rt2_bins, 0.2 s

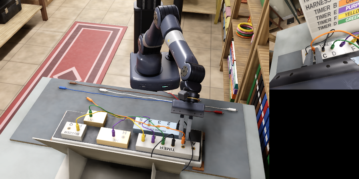R 779 77 234, 68 -16 -71, -22 -98 1, 11. Base. Camera 1468 -109 1022, -77 2 -64, 2 100 1

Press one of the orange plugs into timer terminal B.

0 128 130 120 128 128 128 255 128 128 128
